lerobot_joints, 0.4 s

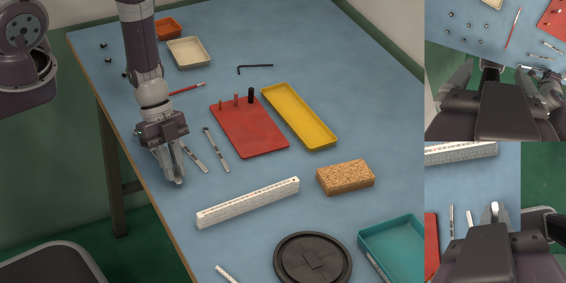R joints -3 25 89 61 -78 31 172, 311 -287 29, -2 -50 -87, -100 3 0, 17. L joints -24 29 14 105 0 32 24, 412 35 237, 0 0 -100, 0 -100 0, 94. Torso joints 820. Camera -221 -1220 1069, 42 62 -66, 83 -55 1
{"right_j1.pos": -3.2, "right_j2.pos": 25.0, "right_j3.pos": 89.2, "right_j4.pos": 61.5, "right_j5.pos": -77.9, "right_j6.pos": 30.7, "right_j7.pos": 172.0, "right_grip.pos": 18, "left_j1.pos": -23.6, "left_j2.pos": 29.3, "left_j3.pos": 13.7, "left_j4.pos": 105.4, "left_j5.pos": -0.1, "left_j6.pos": 31.7, "left_j7.pos": 23.6, "left_grip.pos": 100, "t1.pos": 819.8}

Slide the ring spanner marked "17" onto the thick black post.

{"right_j1.pos": -2.5, "right_j2.pos": 18.2, "right_j3.pos": 84.8, "right_j4.pos": 69.4, "right_j5.pos": -73.0, "right_j6.pos": 31.5, "right_j7.pos": 165.6, "right_grip.pos": 0, "left_j1.pos": -23.6, "left_j2.pos": 29.3, "left_j3.pos": 13.7, "left_j4.pos": 105.3, "left_j5.pos": -0.1, "left_j6.pos": 31.7, "left_j7.pos": 23.6, "left_grip.pos": 100, "t1.pos": 819.8}
